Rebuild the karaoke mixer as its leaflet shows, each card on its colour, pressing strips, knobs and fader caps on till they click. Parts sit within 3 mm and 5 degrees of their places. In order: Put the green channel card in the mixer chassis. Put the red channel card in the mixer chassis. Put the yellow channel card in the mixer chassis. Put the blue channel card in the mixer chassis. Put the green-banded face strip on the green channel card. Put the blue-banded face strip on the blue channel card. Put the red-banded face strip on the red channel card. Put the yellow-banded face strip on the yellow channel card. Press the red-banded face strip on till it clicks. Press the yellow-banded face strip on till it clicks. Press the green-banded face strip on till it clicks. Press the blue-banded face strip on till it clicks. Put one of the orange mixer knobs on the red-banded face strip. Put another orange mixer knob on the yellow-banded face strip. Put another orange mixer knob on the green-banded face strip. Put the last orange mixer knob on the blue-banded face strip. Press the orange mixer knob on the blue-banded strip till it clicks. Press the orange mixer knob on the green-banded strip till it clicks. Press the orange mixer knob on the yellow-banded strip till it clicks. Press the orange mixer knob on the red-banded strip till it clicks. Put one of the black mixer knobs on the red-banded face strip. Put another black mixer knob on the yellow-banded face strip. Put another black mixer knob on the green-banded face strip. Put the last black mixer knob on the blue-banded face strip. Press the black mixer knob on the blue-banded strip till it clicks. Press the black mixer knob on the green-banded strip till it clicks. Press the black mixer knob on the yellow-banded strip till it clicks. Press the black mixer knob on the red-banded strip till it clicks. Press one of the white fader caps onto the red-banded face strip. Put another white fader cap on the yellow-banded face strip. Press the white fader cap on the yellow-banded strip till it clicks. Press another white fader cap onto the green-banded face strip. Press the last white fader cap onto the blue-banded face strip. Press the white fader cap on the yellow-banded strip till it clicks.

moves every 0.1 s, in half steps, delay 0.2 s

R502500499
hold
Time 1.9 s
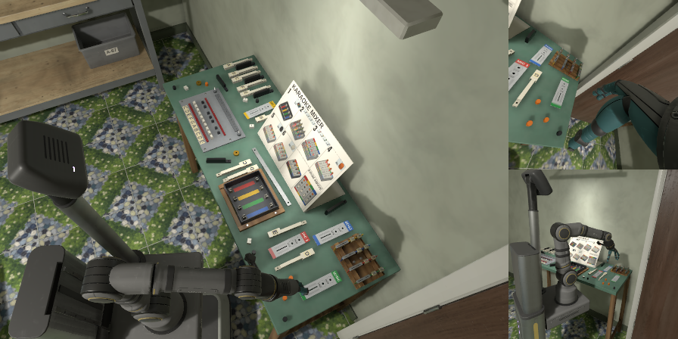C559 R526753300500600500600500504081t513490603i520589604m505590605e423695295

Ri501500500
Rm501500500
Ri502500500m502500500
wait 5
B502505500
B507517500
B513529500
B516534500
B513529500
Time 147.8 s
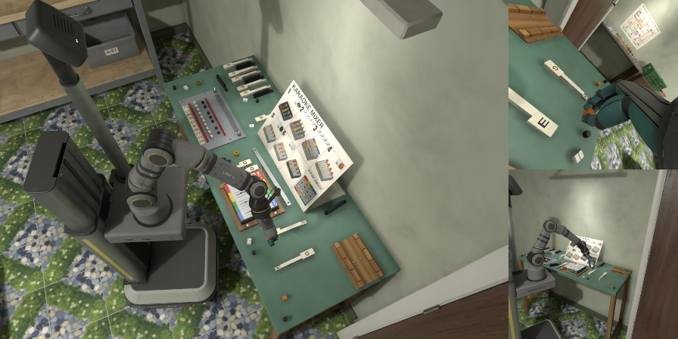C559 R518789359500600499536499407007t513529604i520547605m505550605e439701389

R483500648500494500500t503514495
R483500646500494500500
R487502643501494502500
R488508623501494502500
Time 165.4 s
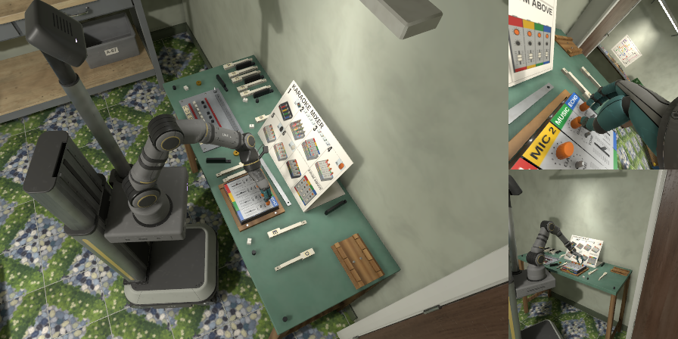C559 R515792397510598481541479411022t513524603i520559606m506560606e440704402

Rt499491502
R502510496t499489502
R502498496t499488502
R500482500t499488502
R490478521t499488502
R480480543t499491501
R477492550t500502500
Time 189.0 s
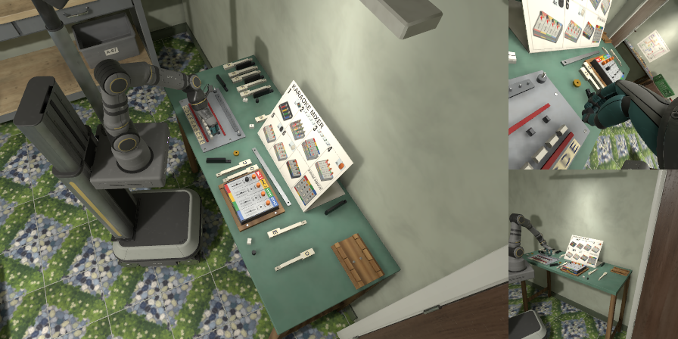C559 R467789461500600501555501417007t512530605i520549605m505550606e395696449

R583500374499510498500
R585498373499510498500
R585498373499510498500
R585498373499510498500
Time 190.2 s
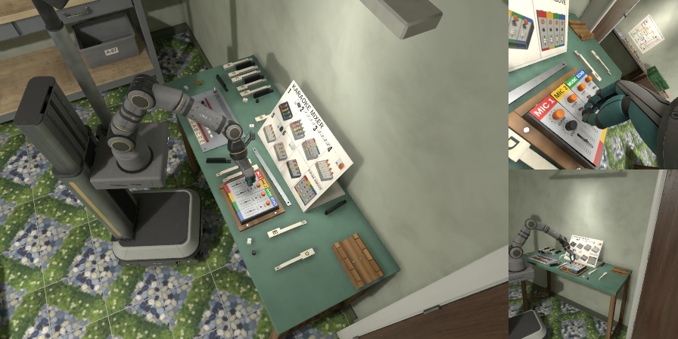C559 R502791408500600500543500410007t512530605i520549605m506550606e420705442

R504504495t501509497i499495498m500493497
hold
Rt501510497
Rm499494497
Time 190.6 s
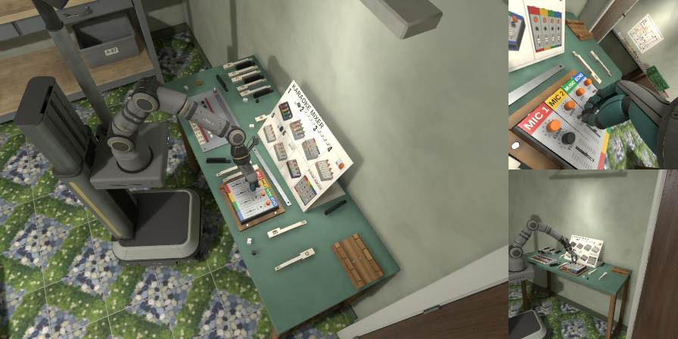C559 R503791407500600500542500409008t512529605i520549605m506550606e421706441

hold
hold
R501500502
hold
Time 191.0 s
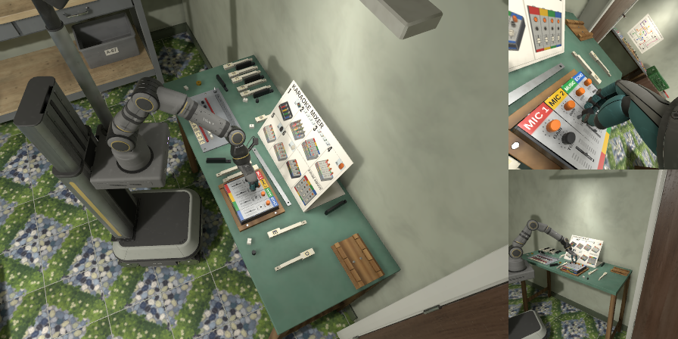C559 R503791407500600500542500409007t512529605i520549605m505549606e421706441

hold
R501506502
R501512502501502502500
R501518502
R500520500
R500516500
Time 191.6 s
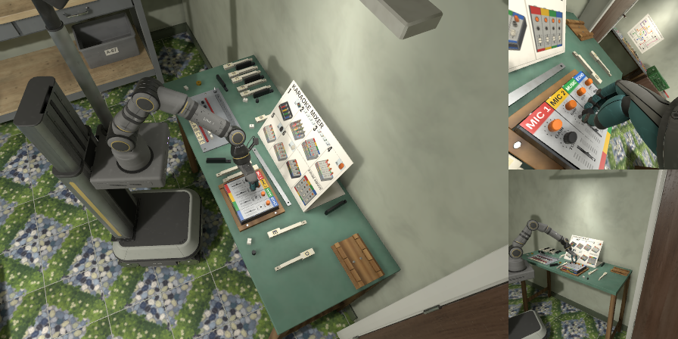C559 R503793407500600500542500409007t512529605i520549605m505549606e422707442

hold
Rt501512496i499495498
Rt501514496i499494498m500494498
Rt501515495m500493498
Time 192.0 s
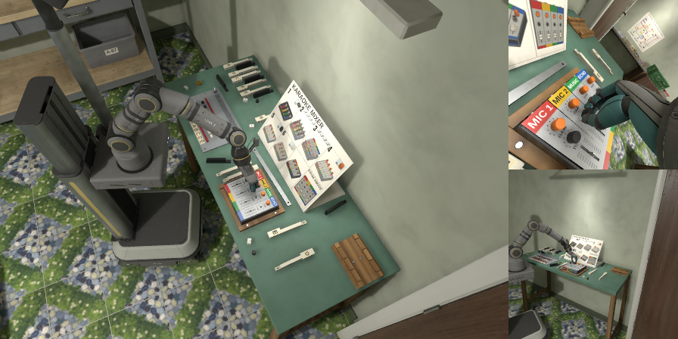C559 R503794407500600500542500409007t512529605i520549605m505549605e423708442

hold
Rm500493497
R500506500
R500498500
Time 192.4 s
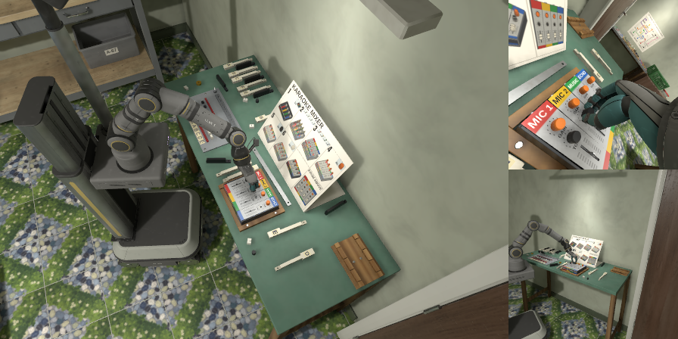C559 R503794407500600500542500409007t512530605i521549605m505549606e423708442

R500492500
hold
R501496497
R501504497t501512496i498494498m499493497
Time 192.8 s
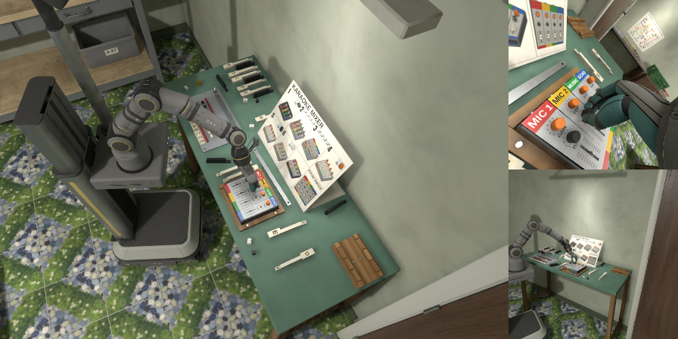C559 R503793407500600500542500409007t512530605i521549605m506550606e422707442

R501514497t501510497i498495498m499494498
hold
hold
Rt501512496
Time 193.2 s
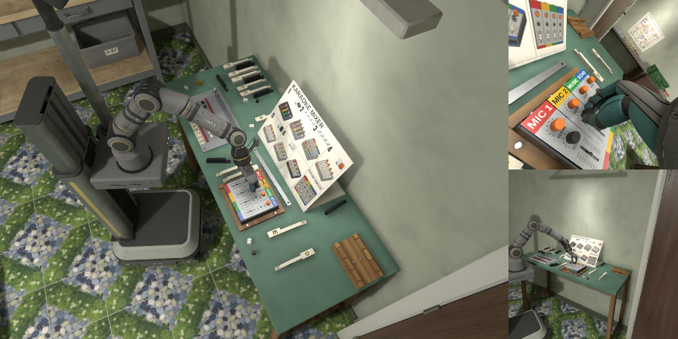C559 R503794407500600500542500409007t512530605i520549605m505549606e423708442

Rt501513496i499494498m500493497
Rt502514495i499493498
hold
hold
R500500500t501514495
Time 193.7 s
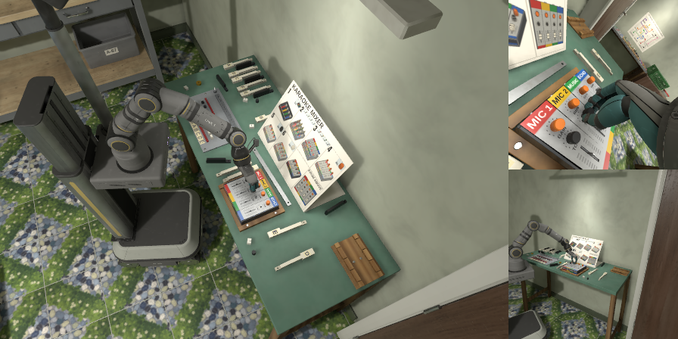C559 R503794407500600500542500409007t512530605i520549605m505549606e423708442

R500492500
hold
R501496497
R501506497t501510497i498495498m500495498
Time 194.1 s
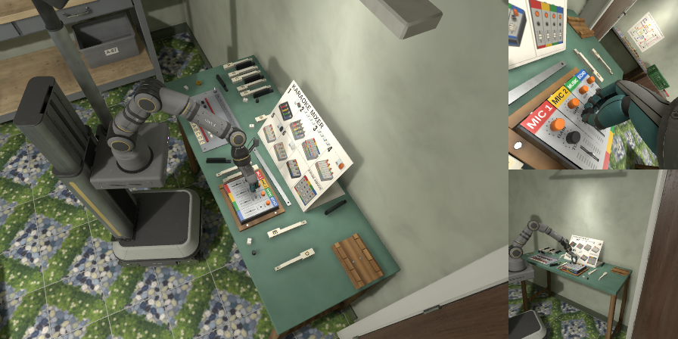C559 R503794407500600500542500409007t512530604i520549605m505549606e423707442

R501514497
R500514500
hold
hold
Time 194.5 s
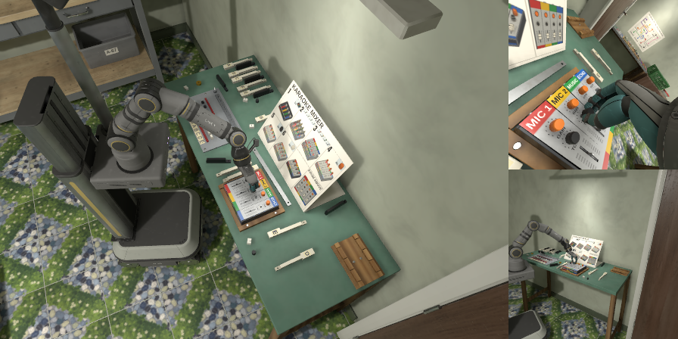C559 R503795407500600500541500409007t512529605i520549605m505550606e423708442

hold
hold
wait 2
Rt500505499i500497499m500497499
R502502499t501500500i500499500m500499500
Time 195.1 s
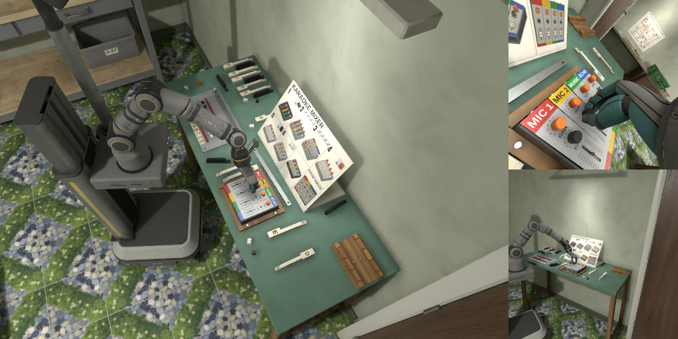C559 R503795407500600500542500409008t512529605i520549605m505550606e423708442

Rt500499500i500501500m500501500
R502504499t500499500i500502500m500502500
Rt500498500i500503500m500503500
R500498500t500498500i500503500m500503500
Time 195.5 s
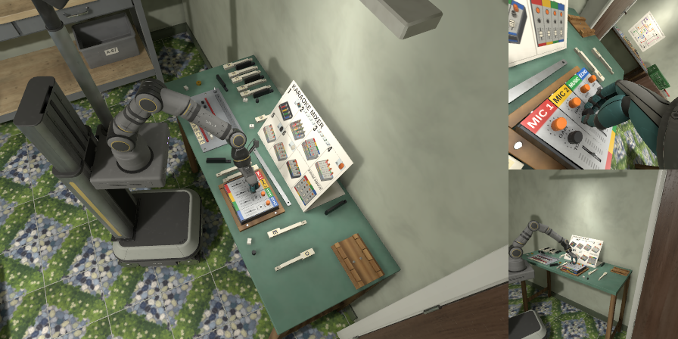C559 R503796407500600500542500409011t512527605i520550605m505551606e424708442

R499474503500498500500t501492499i500509500m500509499
R500448512500496500500i500507500
R502438548500488500500m500505499
R503446591500480500500
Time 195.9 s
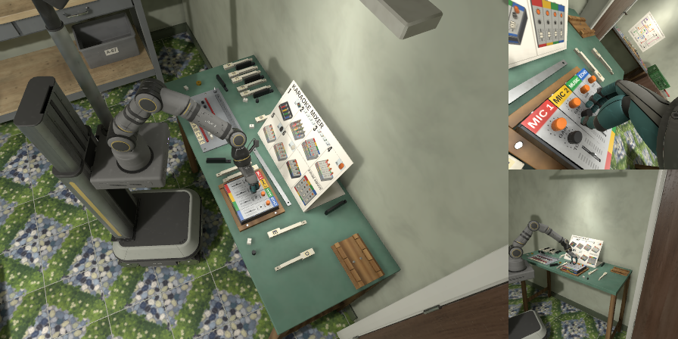C559 R503793407500600500542500409023t512522604i520557605m505558605e422707442

R504466625500474500500t500499500
R505486643500470500500
R505500650500468500500e490494525
R506508652500466500500
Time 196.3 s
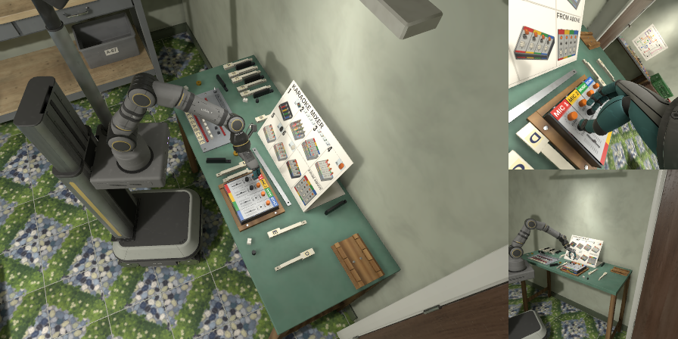C559 R504786427500600500555500416028t513519604i520559605m505559605e417704445

R506510652501466502500
R506512652501466502500
R506512652500468500500
R506512652500468500500
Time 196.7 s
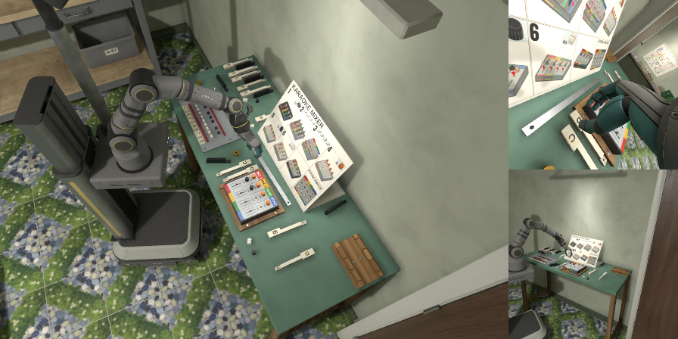C559 R505788451500600500569500428028t513519604i520559605m505559605e418704450

R505512653502466499500
R505512650502466499500
R505512653502466499500
R506512652500466500500
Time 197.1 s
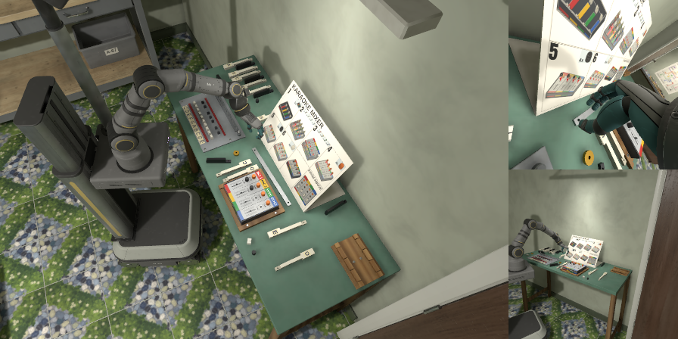C559 R506790472500600500580500440028t513519604i520559605m505559605e420707456

R505512653501466502500
R505512650501466502500
R505512650502468499500
R505516650502468499500
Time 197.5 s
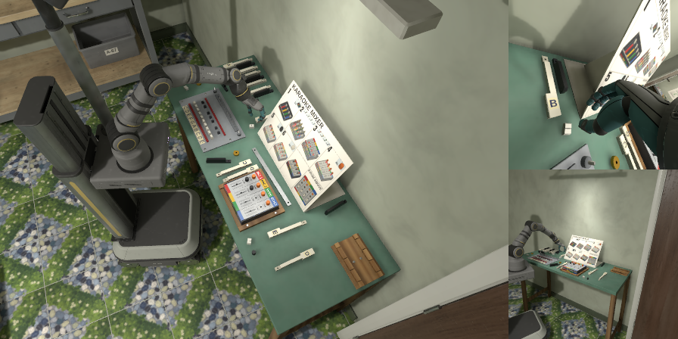C559 R508792496499600499589501455028t513519604i520559605m505559605e424713464

R505524646502468499500
R505532634502470499500
R504540604502476499500
R502544570502484499500
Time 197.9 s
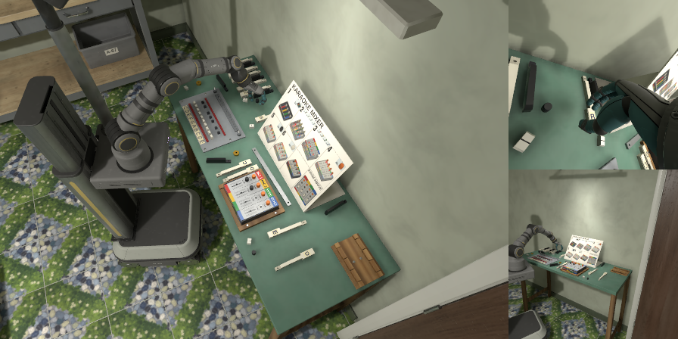C559 R509796522499600500596501473028t513519604i520559605m505559605e428724474

R502532537
R501518513
hold
hold
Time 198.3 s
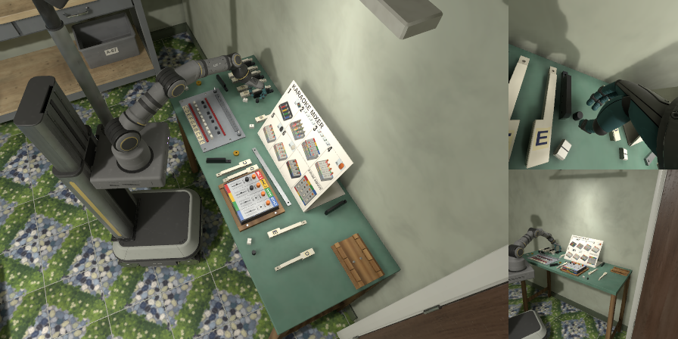C559 R509801528499600500598501478028t513519604i520559605m505559605e430731478

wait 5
R501498497
hold
hold
R501512497
R501526497
R501538497500498500500
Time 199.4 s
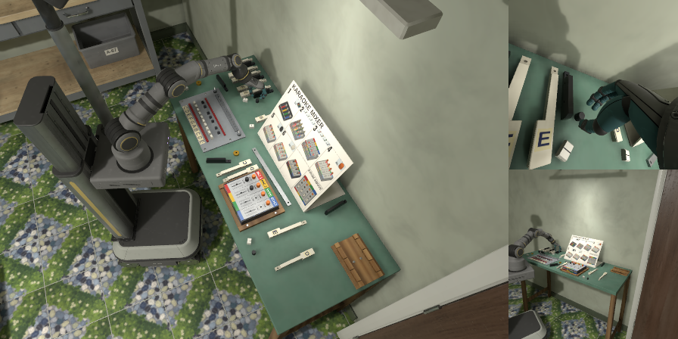C559 R510801528500600500598500478028t513519604i520559605m505559605e430731478

R501538497
R499528498
hold
hold
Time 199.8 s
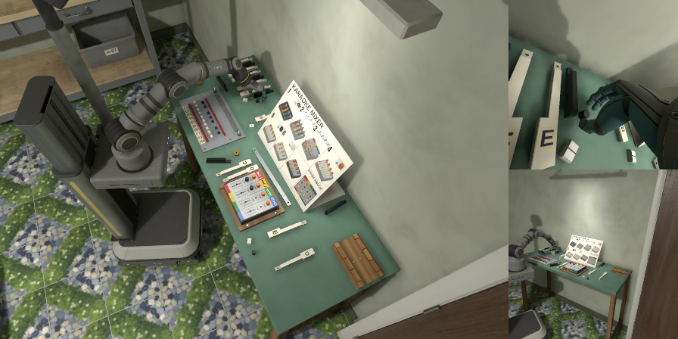C559 R510807528500600500598500479028t513519604i520559605m505559605e431733479

R501500497
hold
hold
Rt500505500i500495500m500496500
hold
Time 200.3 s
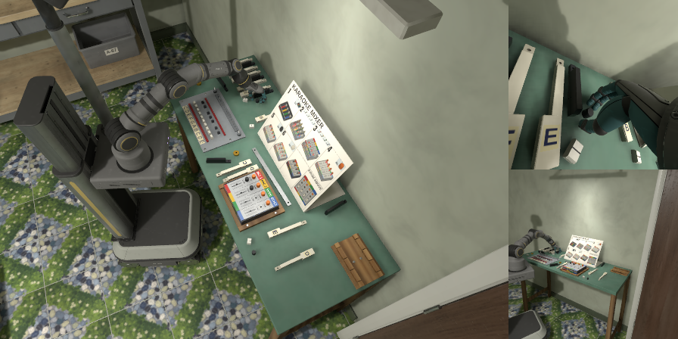C559 R510808528500600500598500479028t513519604i520559605m505559605e431733479

Ri500495500m500496500
Rt500504500i500495500m500496500
Rt500503500i500495500m500496500
Rt500503500i500495500m500496500
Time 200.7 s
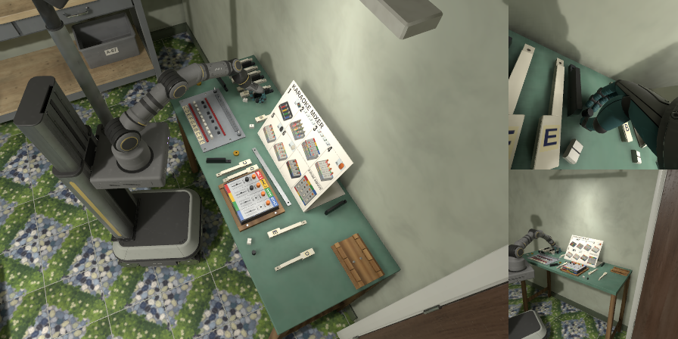C559 R510808528500600500598500479018t513524604i520553605m505555605e431733479

Rt500504500i500495500m500496500
Ri500495500m500496500
Rt500500501i500494500m500495500
Rt500503499i499498499m500499499
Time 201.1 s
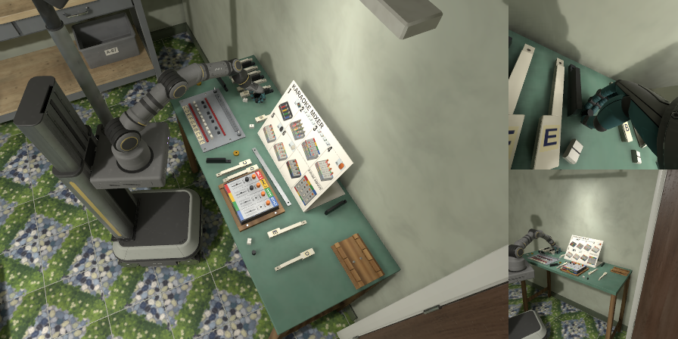C559 R510807528500600500598500479010t513526605i520548606m505550605e431733479

Rt501509497i499497498m500498498
Rt502515495i499496498m500497498
R501484497i499495498m500495498
R501458497t501513496i498493498m500494498
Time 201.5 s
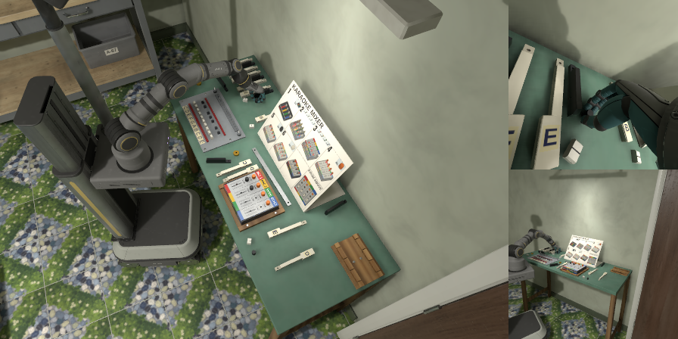C559 R510807528500600500598500479008t513528604i520547605m505550605e431733479

R500422493500502500500i498493497m499493497e495468482
R500390486e490456473
R499384461500508500500
R499402423500516500500
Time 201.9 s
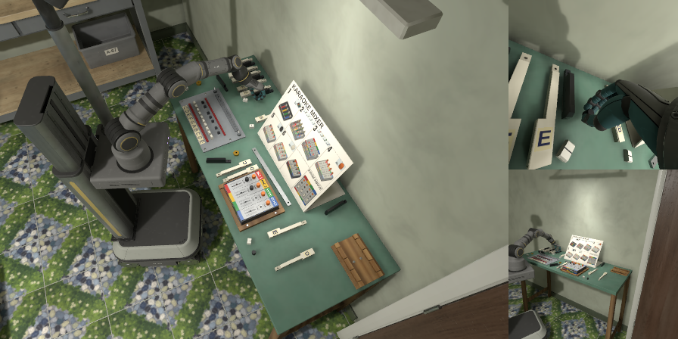C559 R510798528500600500598500478007t513529604i520547605m505550605e430729477

R499432390500522500500
R499462363500526500500
R500482354500530500500
R499492349498530501500
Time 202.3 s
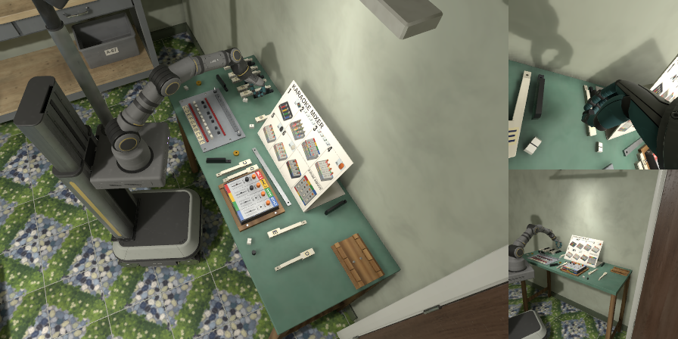C559 R509785511500600500594500467007t513529604i520546605m504550605e426718469

R500496346498532501500
R500498346498532501500
R499500345501532502500
R498500347501530502500
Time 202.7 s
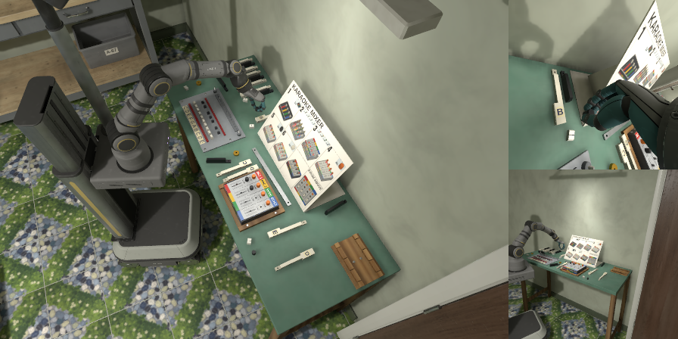C559 R509785490500600500589500454007t513529604i520546605m504550605e422710461

R497500346500530500500
R498498347498530501500
R498498347498530501500
R501498348498532501500
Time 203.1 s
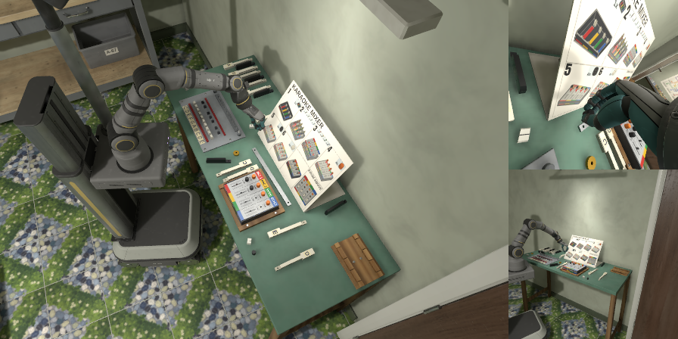C559 R508785466500600500580500440007t513529604i520546605m504550605e419706454

R499500349500532500500
R499500349500530500500e501496461
R498500347500530500500t500512496i499495498e505498459
R498500347500530500500
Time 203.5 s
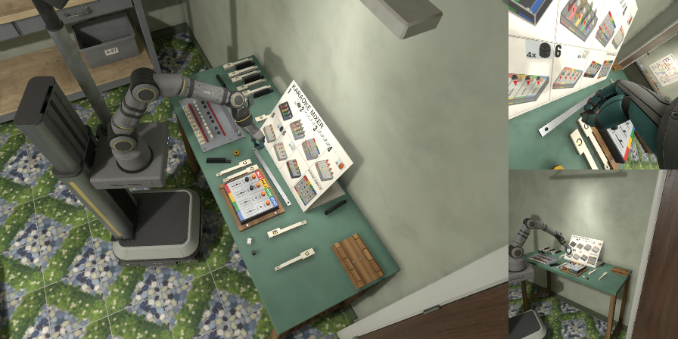C559 R508785442500600500568500427007t513529604i520546605m504550605e418704448

R498500347500530500500
R498500347500530500500
R499504349500530500500
R501512355498530501500
